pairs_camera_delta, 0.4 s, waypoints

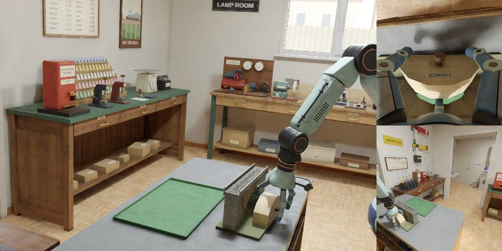R 297 285 1365, -19 94 28, -84 -1 -54, 115, tips 0 -66 147, 57 32 146, -57 33 147. Base. Camera 615, 6 -97 -22

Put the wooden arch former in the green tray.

position x=+0 y=+0 z=+0 rotation rx=+0.0 ry=+0.0 rz=+0.1 grip=-25 thumb thumb_x=+0 thumb_y=+13 thumb_z=+0 index index_x=-11 index_y=-6 index_z=+0 middle middle_x=+11 middle_y=-6 middle_z=+0 | base forward=+0 left=+0 turn_left=+0.0
